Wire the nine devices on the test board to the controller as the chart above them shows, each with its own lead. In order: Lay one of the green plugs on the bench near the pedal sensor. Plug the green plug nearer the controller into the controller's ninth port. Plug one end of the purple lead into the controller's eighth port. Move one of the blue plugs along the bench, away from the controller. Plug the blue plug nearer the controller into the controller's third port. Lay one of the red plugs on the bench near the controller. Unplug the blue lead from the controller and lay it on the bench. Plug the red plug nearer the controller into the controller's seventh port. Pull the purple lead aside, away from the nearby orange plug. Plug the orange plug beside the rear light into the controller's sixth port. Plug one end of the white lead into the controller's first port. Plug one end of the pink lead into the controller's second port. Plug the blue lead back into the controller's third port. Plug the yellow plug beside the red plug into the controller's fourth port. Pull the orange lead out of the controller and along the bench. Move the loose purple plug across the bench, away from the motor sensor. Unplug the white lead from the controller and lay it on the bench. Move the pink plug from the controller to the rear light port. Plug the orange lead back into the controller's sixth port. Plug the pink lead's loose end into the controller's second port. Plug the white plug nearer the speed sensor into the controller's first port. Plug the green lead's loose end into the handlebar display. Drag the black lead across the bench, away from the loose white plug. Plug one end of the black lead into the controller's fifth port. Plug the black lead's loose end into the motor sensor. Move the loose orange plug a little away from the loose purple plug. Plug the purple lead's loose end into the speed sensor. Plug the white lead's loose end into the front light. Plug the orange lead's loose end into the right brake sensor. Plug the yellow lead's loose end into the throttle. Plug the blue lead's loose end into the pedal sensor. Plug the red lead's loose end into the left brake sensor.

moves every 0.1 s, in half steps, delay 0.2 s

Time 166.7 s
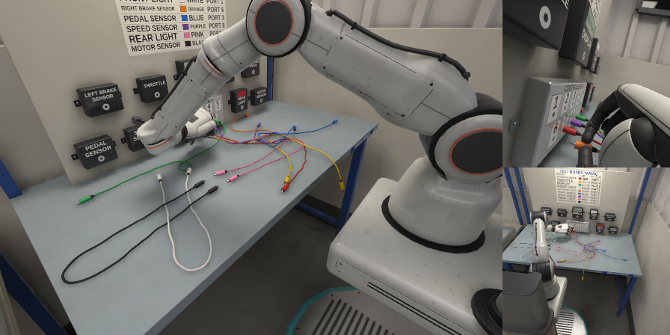C531 R448594467494574566555447564000t524552655i527578658m509564589r486562579l469560572e515504371

Rt502513494i501487492m500500499r499500499l500501499
Rt502510495i500490494
Rl501500500
Rm500500501
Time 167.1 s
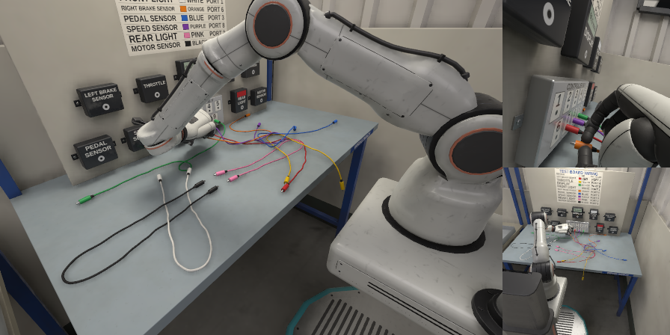C531 R448595467493574566555447565000t524552655i528578658m509564588r486562579l468560572e515504371

R503498502
hold
hold
hold
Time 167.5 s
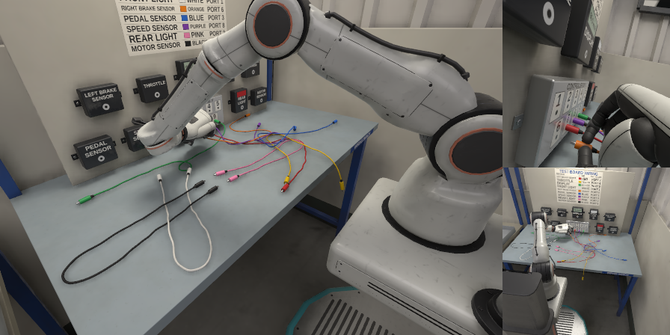C531 R448595468493574566555447565000t524552655i527578658m509564589r485562579l468560571e515504371

hold
hold
hold
R491496506498506499500
R483496510496512495500
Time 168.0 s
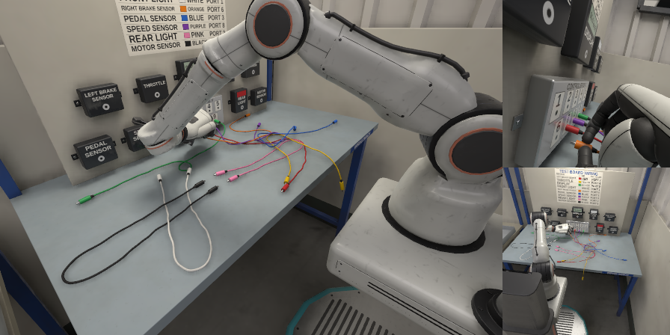C531 R448595468493574566555447565000t524552655i527578658m509564589r485562579l468560571e515504371

R479496512496514495500r500500501
R482496511496514495500
R487496510t502511495i501489494
R492498507t502513494i502487493
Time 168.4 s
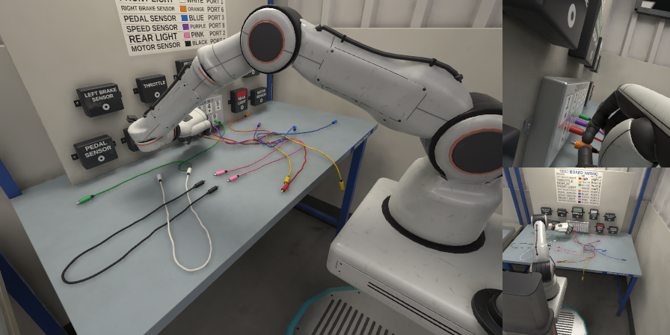C531 R445594469500576565558447562000t524552655i527578658m509564589r485562579l469560572e512511372

R496496505t502512494i502488493r500500499
R496498505t502510495i502490494
R496498505
hold
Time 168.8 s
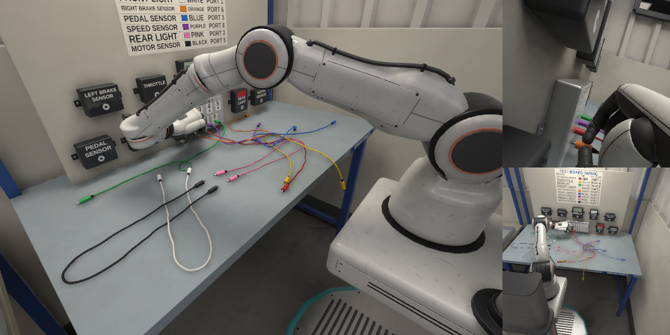C531 R443594471503577564559447560000t524552655i526578658m510564589r486562579l469560572e510517373

Rt502512494i502488493
Rt503514493i503486492
R500496503t503516492i503484491
Rt503518491i503483490
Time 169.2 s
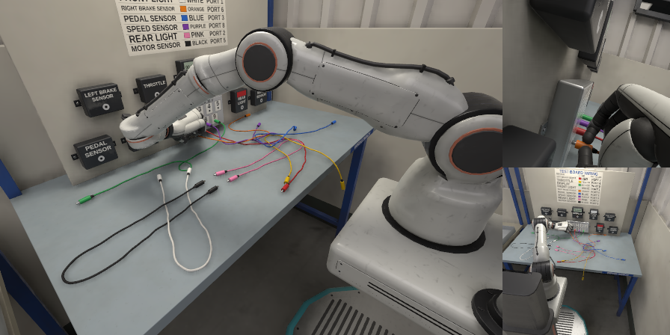C531 R442594471503577564559447560000t524552655i526578657m510564589r486562579l469560572e510518373

Rt504520489i504481488
Ri503479487
Ri500479486
Rt505520489
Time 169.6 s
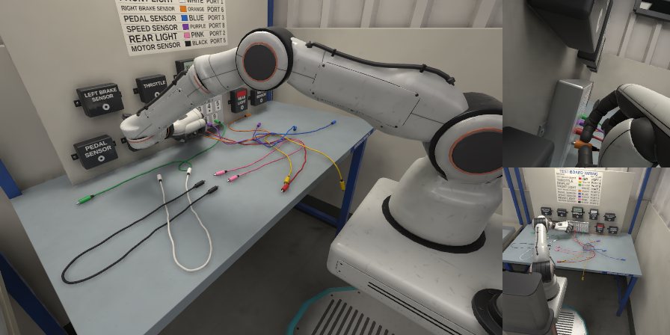C531 R443594471503577564560447560000t524553655i530578658m509564589r486562579l469560572e510517374

hold
hold
hold
hold
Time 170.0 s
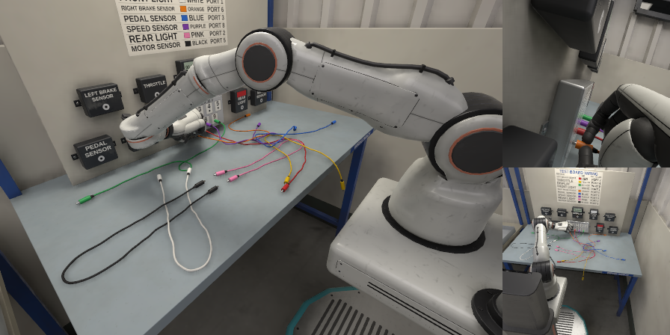C531 R442594471503577564559447560000t523552655i527578658m509564589r486562579l469560572e510518374

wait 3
R499496502
R498496503
R496496505500502503500
R494496505
R492496507
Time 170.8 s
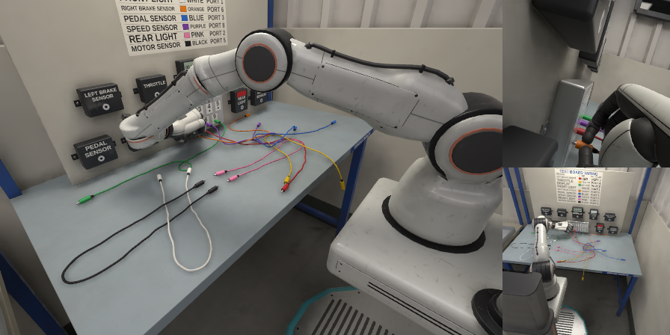C531 R442594471503577564560447560000t523552655i527578658m509564589r486562579l469560572e510519374

R491496508
R491496508502500501500
R488496509
R490496507
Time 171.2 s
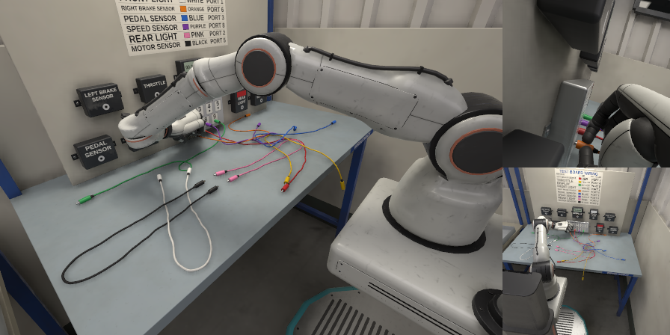C531 R441595472503577564561448560000t523553655i526578658m509564589r486562579l469560572e510520374

R490496507500500500500
R488498509
R490498507502500501500t505520489
R492498507
